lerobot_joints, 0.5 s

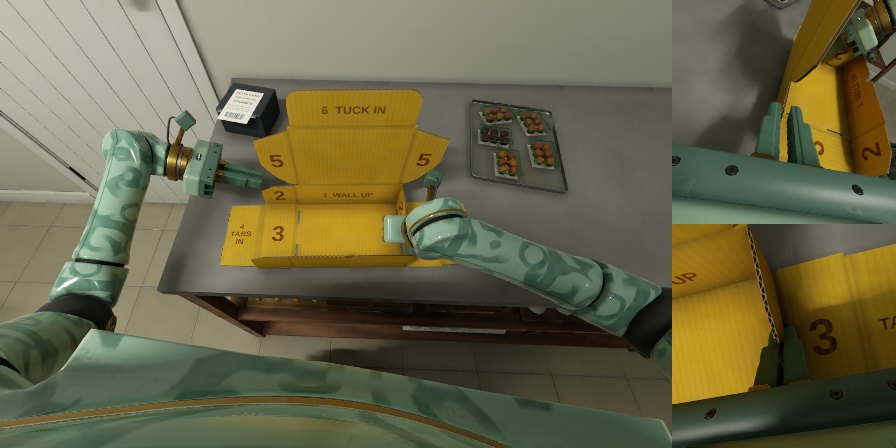R joints 49 32 -74 118 52 -104 101, 450 -90 18, 48 7 -87, 14 -99 0, 2. L joints 21 26 4 91 127 -108 -30, 481 219 88, 15 -91 -39, -96 -23 16, 9. Torso joints 277. Base. Head 8 61. Camera 154 10 534, 48 7 -87, 14 -99 0
{"right_j1.pos": 49.4, "right_j2.pos": 31.6, "right_j3.pos": -73.7, "right_j4.pos": 118.0, "right_j5.pos": 52.3, "right_j6.pos": -104.1, "right_j7.pos": 101.0, "right_grip.pos": 2, "left_j1.pos": 21.2, "left_j2.pos": 26.1, "left_j3.pos": 3.6, "left_j4.pos": 90.7, "left_j5.pos": 126.6, "left_j6.pos": -108.5, "left_j7.pos": -30.1, "left_grip.pos": 8, "t1.pos": 277.1, "forward.pos": 0.0, "left.pos": 0.0, "turn_left.pos": 0.0, "pan.pos": 8.1, "tilt.pos": 60.8}

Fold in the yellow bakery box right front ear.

{"right_j1.pos": 49.1, "right_j2.pos": 31.4, "right_j3.pos": -74.2, "right_j4.pos": 117.0, "right_j5.pos": 50.8, "right_j6.pos": -103.2, "right_j7.pos": 100.8, "right_grip.pos": 0, "left_j1.pos": 26.7, "left_j2.pos": 35.5, "left_j3.pos": -8.0, "left_j4.pos": 90.7, "left_j5.pos": 122.8, "left_j6.pos": -97.2, "left_j7.pos": 19.9, "left_grip.pos": 0, "t1.pos": 276.5, "forward.pos": 0.1, "left.pos": 0.0, "turn_left.pos": 0.0, "pan.pos": 8.1, "tilt.pos": 60.8}
